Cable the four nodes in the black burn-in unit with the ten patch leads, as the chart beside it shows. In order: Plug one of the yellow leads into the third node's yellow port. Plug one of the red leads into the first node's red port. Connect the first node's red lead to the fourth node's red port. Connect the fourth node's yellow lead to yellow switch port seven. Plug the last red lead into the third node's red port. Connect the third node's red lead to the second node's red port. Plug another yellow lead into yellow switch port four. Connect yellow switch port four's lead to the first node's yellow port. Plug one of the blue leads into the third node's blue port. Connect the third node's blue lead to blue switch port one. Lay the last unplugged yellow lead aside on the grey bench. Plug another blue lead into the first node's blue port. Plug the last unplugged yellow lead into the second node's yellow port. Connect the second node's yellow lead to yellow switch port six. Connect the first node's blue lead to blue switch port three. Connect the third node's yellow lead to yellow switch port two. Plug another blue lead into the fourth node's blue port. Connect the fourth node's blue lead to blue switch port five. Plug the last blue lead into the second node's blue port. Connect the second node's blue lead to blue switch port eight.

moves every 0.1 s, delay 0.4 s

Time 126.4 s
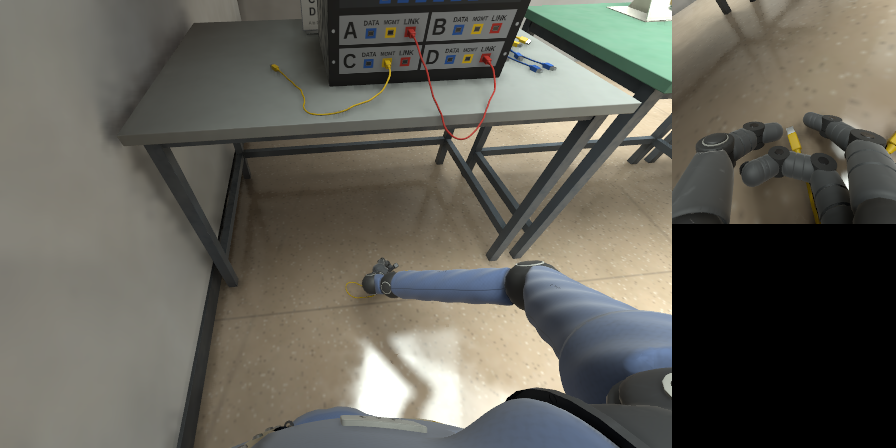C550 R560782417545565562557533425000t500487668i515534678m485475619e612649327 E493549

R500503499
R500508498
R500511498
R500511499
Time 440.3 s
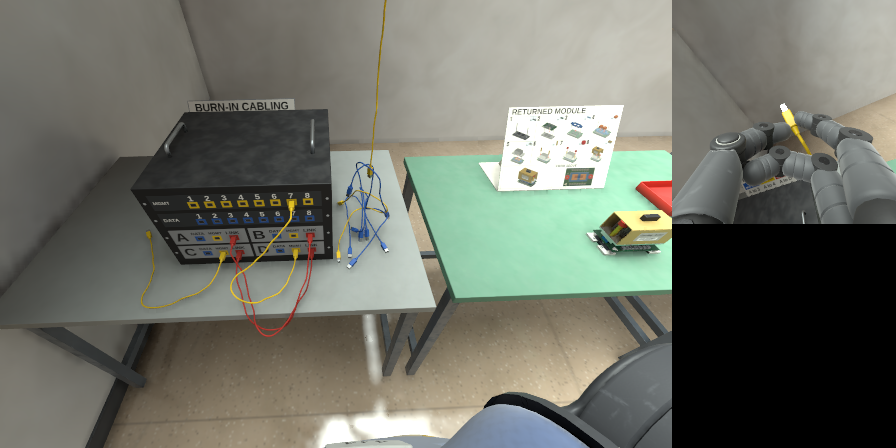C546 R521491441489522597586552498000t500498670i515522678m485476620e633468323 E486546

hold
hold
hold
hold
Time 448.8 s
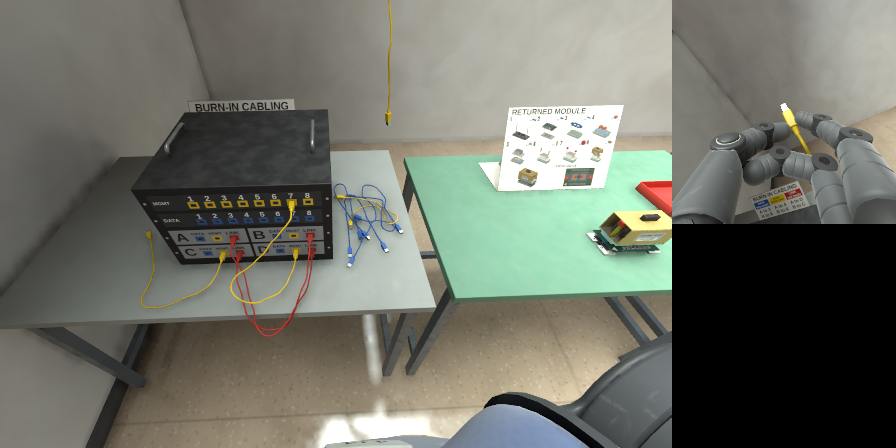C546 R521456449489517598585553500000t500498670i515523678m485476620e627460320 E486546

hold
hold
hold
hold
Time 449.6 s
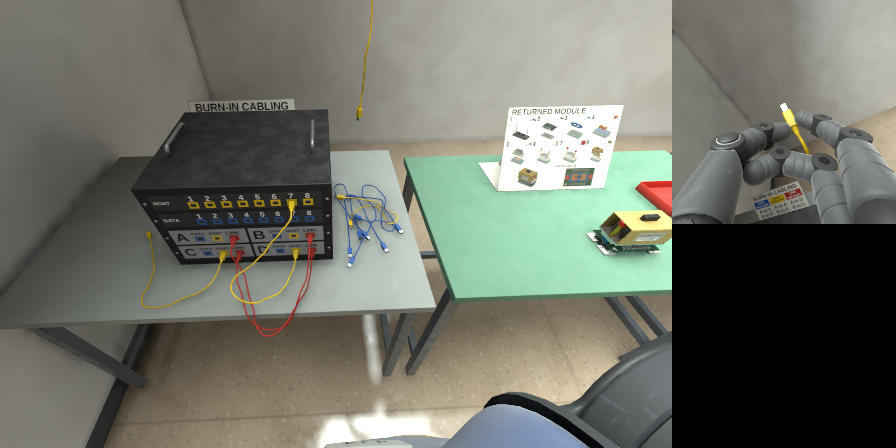C546 R521456449489517598585553500000t500498670i515523678m485476620e627460320 E486546

hold
hold
hold
hold
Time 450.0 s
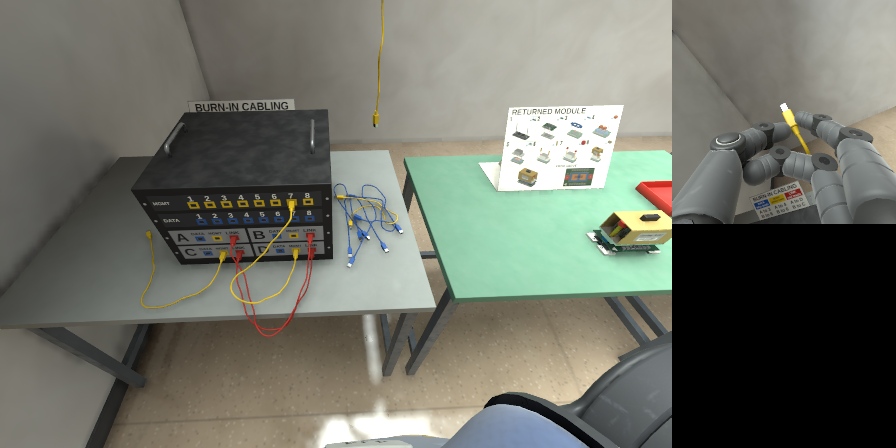C546 R521456449489517598585553500000t500498670i515523678m485476620e627460320 E486546

hold
hold
hold
B499500500
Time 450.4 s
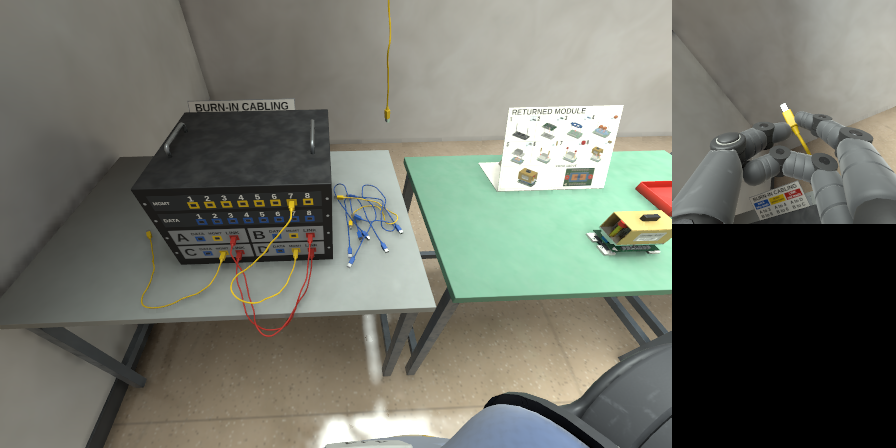C546 R521456449489517598585553500000t500498670i515523678m485476620e627460320 E486546

B494504499
B484511496
B474518494
B465525492
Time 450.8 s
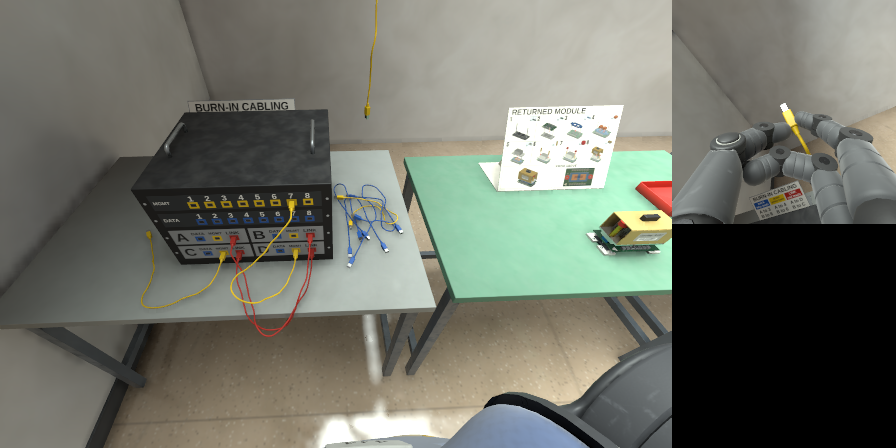C546 R521456449489517598585553500000t500498670i515523678m485476620e627460320 E486546

B457531490
B451534488
B447537487
B447537487
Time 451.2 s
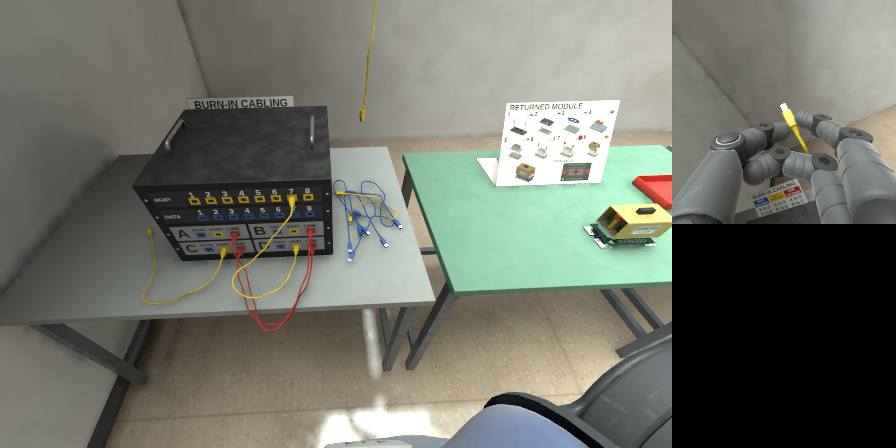C547 R521457448489517598585553500000t500498670i515523678m485476620e626459317 E486546

B450535488
B454533489
R499501502 B459529491
B468522493
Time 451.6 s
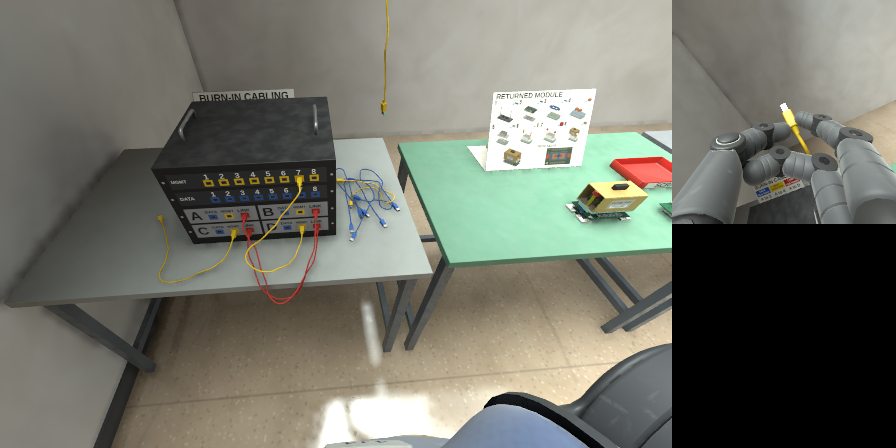C546 R521456448489517598585553500000t500498670i515523678m485476620e627460319 E486546

B477516495
B489508497
B496506498
B499512497
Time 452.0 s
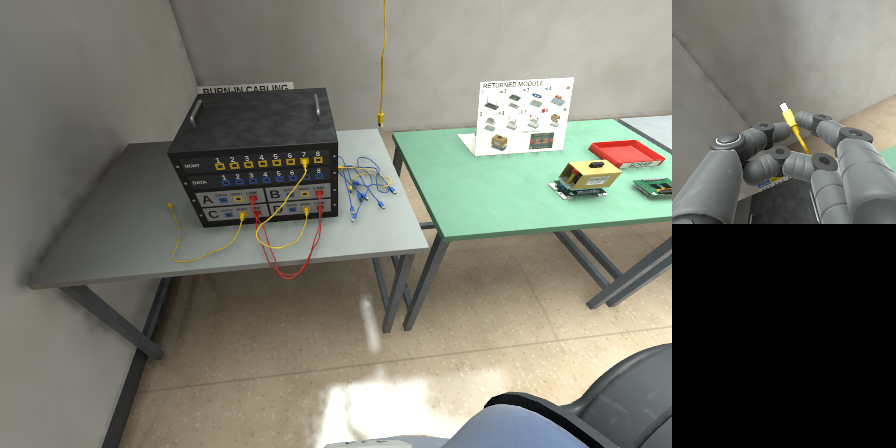C546 R521456449489517598585553500000t500498670i515523678m485476620e627460321 E486546

B498524496
B497535494
B495545492
B495553490
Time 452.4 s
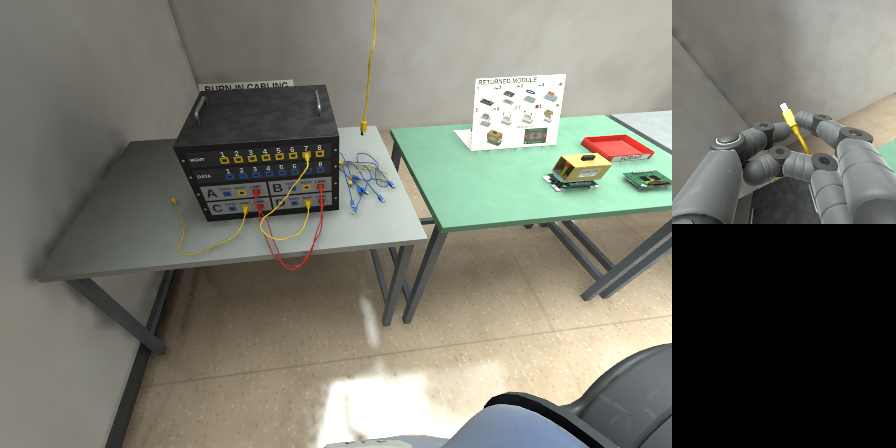C546 R522456450489517598585553500000t500498670i515523678m485476620e627461321 E486546

B494560489
B494565488
B493566489
B493565489
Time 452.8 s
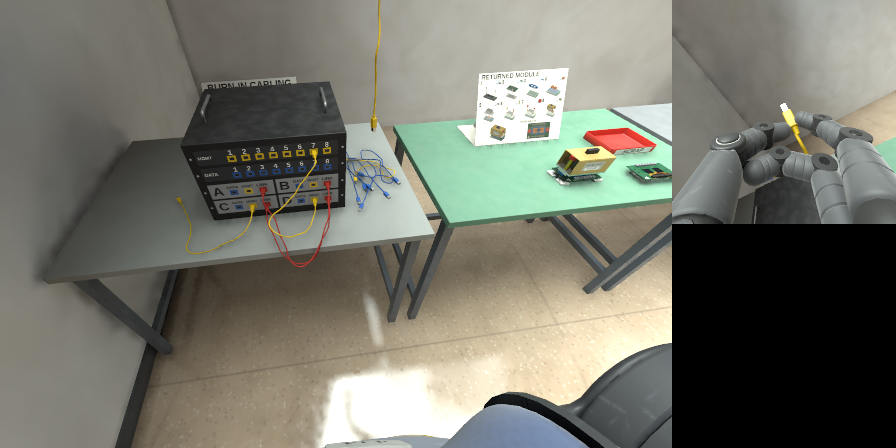C546 R519456448489517598585553500000t500498670i515523678m485476620e624459319 E486546

B493563489
B494559489
B495552490
B495544492
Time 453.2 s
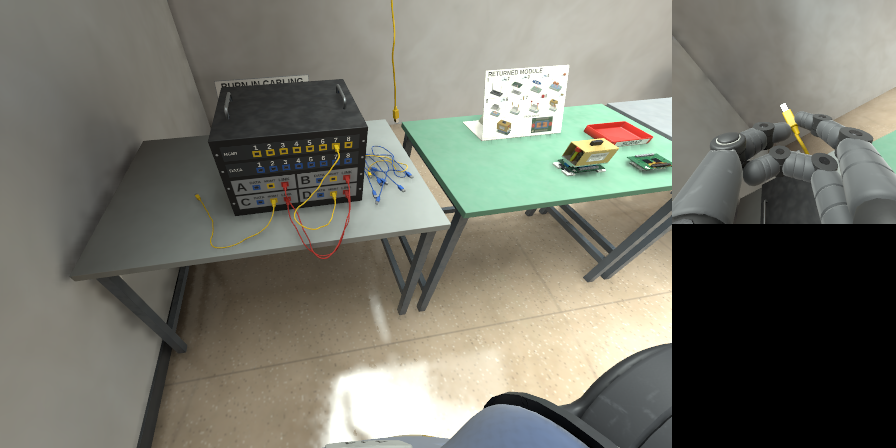C546 R521456449489517598585553500000t500498670i515523678m485476620e626460320 E486546

B496534494
B498521497
B499510498
hold
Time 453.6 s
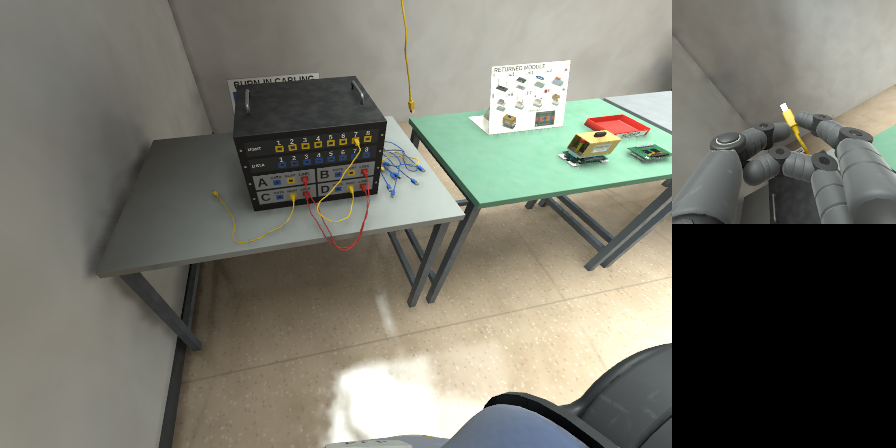C546 R522456449489517598585552500000t500498670i515523678m485476620e628460321 E486546

R500498498500499500500
hold
hold
hold
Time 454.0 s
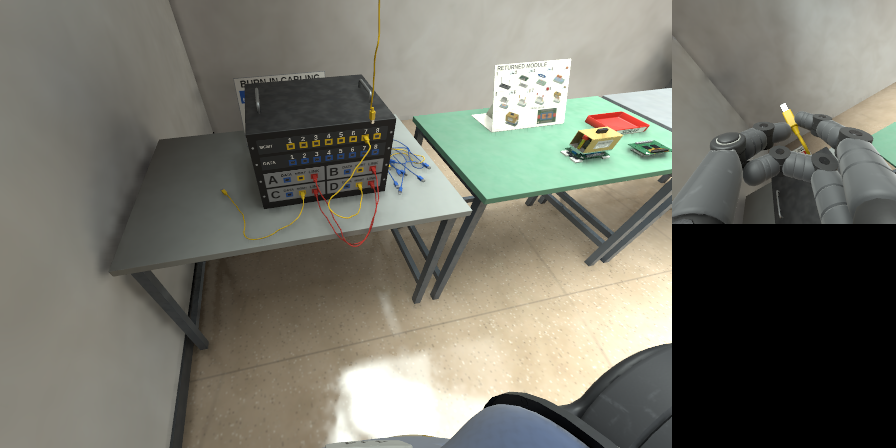C546 R522456449490517598585553500000t500498670i515523678m485476620e629461320 E486546

hold
hold
hold
R499498498
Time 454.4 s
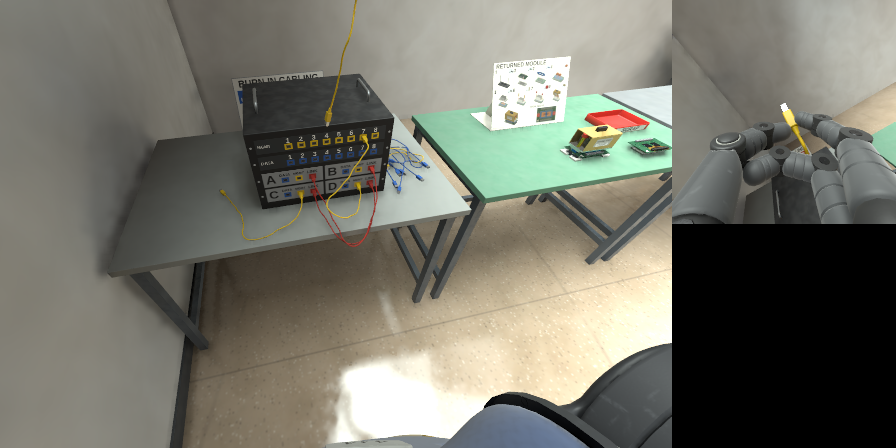C546 R521456449489517598585553501000t500498670i515523678m485476620e627460320 E486546

hold
R497498497
hold
hold
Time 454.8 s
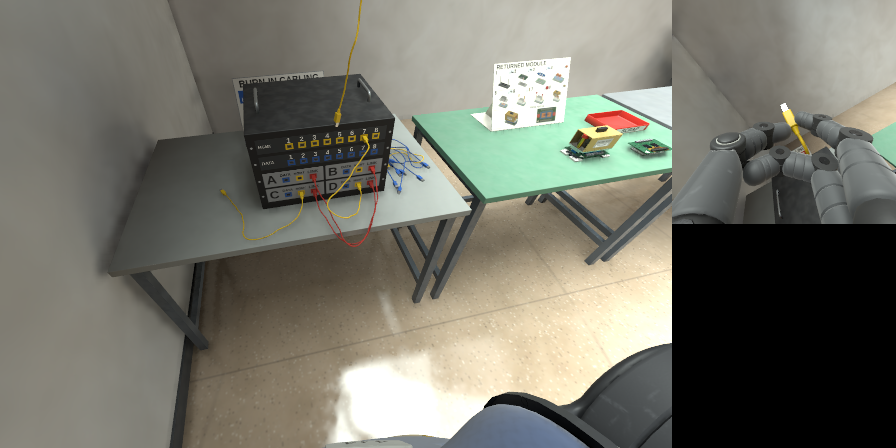C546 R521456449489517598585553501000t500498670i515523678m485476620e627460320 E486546

hold
hold
hold
hold
